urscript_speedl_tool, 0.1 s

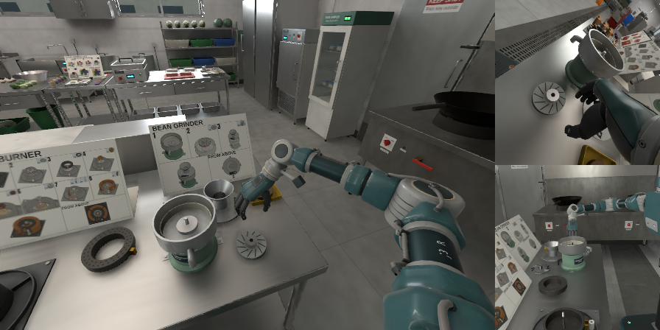R 23 501 447, 0 100 0, -93 0 -37, 62, tips 15 8 125, 21 86 125, 4 85 126, -12 86 122, -28 89 109. Base. Camera 597, 0 57 82, 100 0 0

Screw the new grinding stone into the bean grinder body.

speedl(in_tool([0.137, 0.116, 0.049, 0.00, 0.00, -0.84]), a=5)
rq_move(90)
set_thumb([0.000, 0.000, 0.000])
set_index([0.000, 0.000, 0.000])
set_middle([0.000, 0.000, 0.000])
set_ring([0.000, 0.000, 0.000])
set_little([0.000, 0.000, 0.000])
set_base([0.000, 0.000, 0.00])
